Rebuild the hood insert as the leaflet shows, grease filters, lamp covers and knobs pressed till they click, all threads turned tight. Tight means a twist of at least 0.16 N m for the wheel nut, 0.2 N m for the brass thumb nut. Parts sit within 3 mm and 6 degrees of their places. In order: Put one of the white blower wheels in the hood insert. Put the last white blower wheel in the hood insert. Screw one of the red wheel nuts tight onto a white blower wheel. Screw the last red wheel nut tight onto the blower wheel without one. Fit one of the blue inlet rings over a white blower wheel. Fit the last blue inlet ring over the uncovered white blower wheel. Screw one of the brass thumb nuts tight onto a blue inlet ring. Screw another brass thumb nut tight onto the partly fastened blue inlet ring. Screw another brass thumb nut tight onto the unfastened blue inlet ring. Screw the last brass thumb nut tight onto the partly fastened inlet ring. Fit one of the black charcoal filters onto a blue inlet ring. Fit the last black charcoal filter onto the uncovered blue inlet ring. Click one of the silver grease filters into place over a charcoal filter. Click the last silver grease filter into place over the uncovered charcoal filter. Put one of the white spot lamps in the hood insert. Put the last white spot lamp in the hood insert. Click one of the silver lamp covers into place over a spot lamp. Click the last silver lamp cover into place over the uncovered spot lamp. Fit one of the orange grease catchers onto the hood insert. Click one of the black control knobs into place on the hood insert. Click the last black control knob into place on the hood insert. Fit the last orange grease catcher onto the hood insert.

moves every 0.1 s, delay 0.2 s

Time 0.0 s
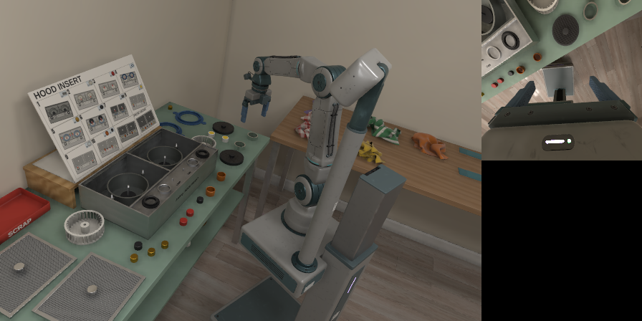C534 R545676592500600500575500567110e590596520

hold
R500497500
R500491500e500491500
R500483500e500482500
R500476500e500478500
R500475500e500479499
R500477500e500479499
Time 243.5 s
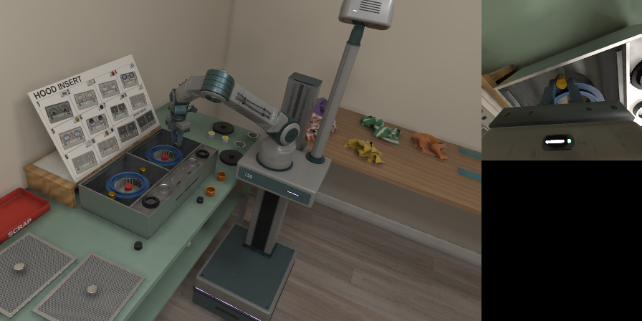C534 R465726601500600500577500436024e502621536

R501501500500514500500
R501501500500511500500e498507495
hold
hold
R501501500500508499500
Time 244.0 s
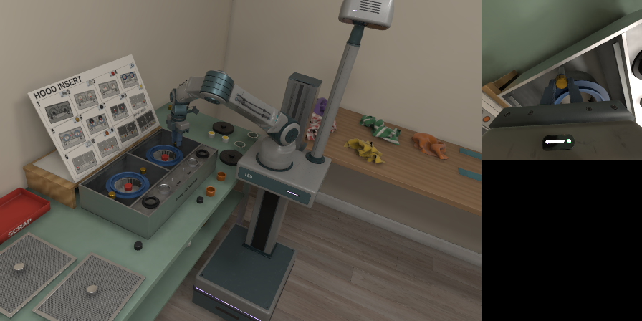C534 R465726602500600500568500426024e502622535

R501501500500515499500
R501501500500511500500
hold
hold
R501501500500509499500
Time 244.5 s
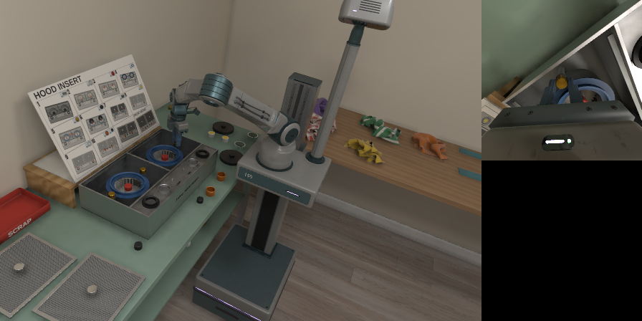C534 R465726602500600500557500418024e501624533

R501501500500515499500
R501501499500511500500
R501501499500505500500
hold
hold
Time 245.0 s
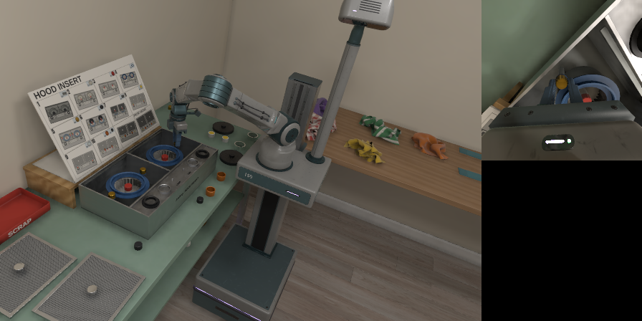C534 R465726602500600500545500411024e501625533

R500500500500500500500
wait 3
R500500500500500500510
R500500500500500500507
R500499500
R500493500
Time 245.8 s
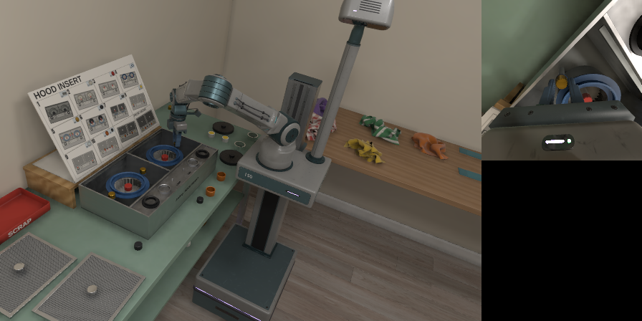C534 R465726602500600500544500410032e501625533

R500484500
R500477501
R500474503500500500513
R498479513500497499500
R495486527501494499500
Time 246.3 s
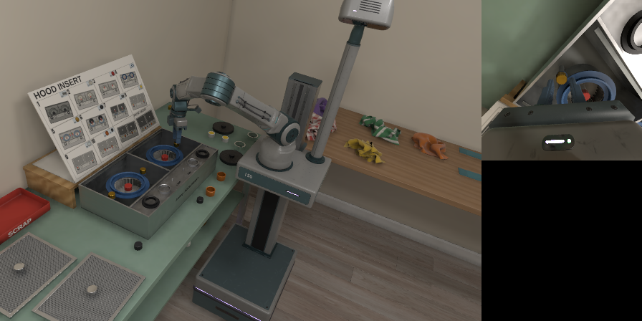C534 R465719602500600500544500410031e504620533

R491494544502489497500e481507529
R490498555502484496500e475512538
R489500562503479495500e475514544
R489500564505476495500e479514545
R488500565507473496500e483514544
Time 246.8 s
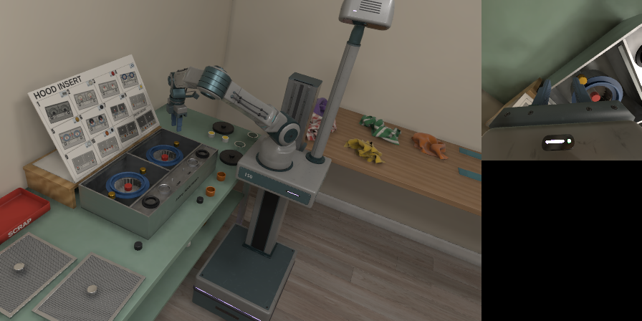C534 R461713622505600503561500421044e494624550

R488500566507470496500e487513542
R488499566508467496500e490512542
R487500566509466497500e493510540
R485500566510466499500
R485500566511466500500
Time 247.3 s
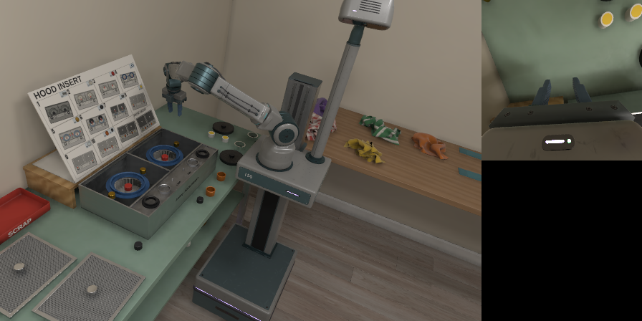C534 R455713658508598519594499465044e487631573

R484501566511466501500
R484502565510467502500
R483505564509469503500
R483507564509471504500
R484512562508474505500
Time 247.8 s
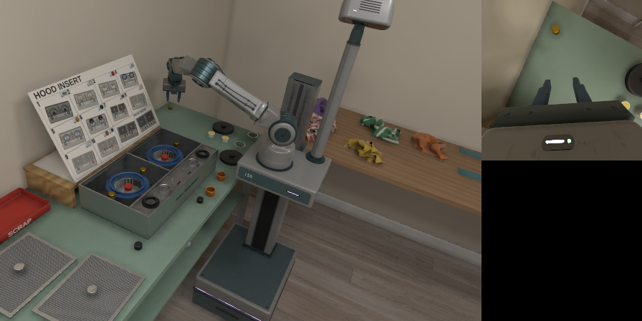C534 R448714690493593535598500520044e489633593

R485517558506477505500
R487523548505482504500
R490529535504488504500
R493528518502493503500
R497523506501496502500e502519509
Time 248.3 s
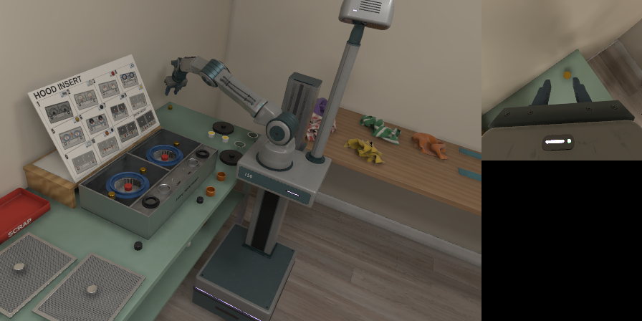C534 R440722721472588538579499561044e497646624

R498513500
hold
hold
R500500499
hold
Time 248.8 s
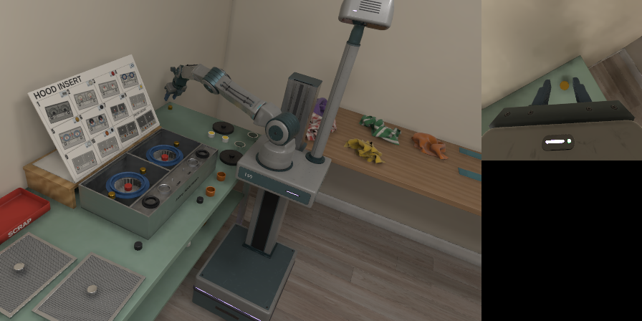C534 R438732726467587537575500567044e499655631

R501508500
R502517501
R503522502
R502521502
R501517501
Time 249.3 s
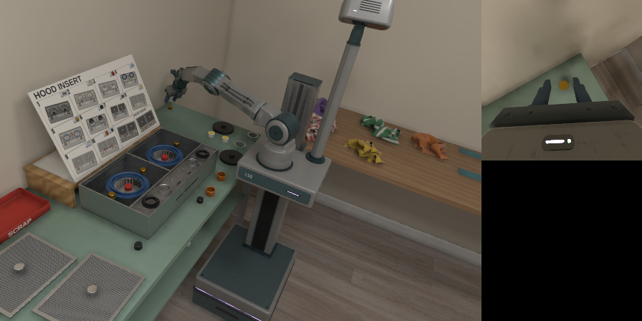C534 R439738726467587537575500566044e499659632

R501514500
R500508499
hold
hold
R500500500500500500460
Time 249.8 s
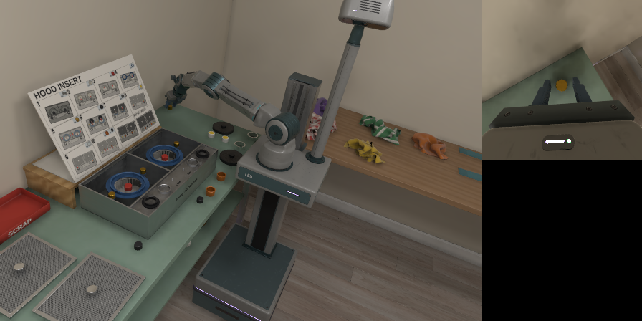C534 R439744727466586537575500566044e500663633

R500500500500500500460
R501500500500500500465
hold
hold
hold
hold
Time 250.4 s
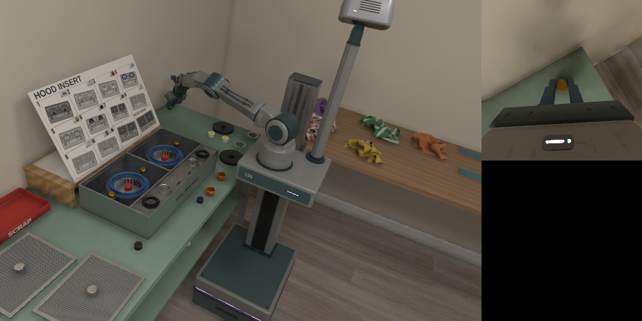C534 R439744727466586537575500566024e500662633

hold
R500490500
R500478500500499499500
R500462498500497499500
R501451495500495500500
R503442489500492500500
R506442483500489500500
